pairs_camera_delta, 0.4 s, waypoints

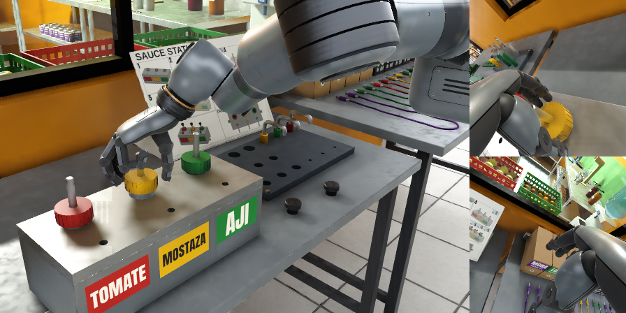R 345 -503 1258, -2 91 42, -49 -38 79, 96, tips 17 -13 122, 29 106 123, 6 107 125, -18 107 121. L -162 30 821, -3 90 44, 99 -2 12, 66, tips 17 -5 124, 27 -88 125, 6 -88 125, -13 -40 66. Base. Camera 543, 3 -90 -43

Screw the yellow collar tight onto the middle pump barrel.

R: position x=+0 y=+0 z=+0 ring ring_x=+0 ring_y=+0 ring_z=+0 | L: position x=+0 y=+0 z=+0 grip=-13 thumb thumb_x=+0 thumb_y=-6 thumb_z=+0 index index_x=+0 index_y=+8 index_z=+0 middle middle_x=+0 middle_y=+8 middle_z=+0 ring ring_x=+0 ring_y=+0 ring_z=+0 | base forward=+0 left=+0 turn_left=+0.0
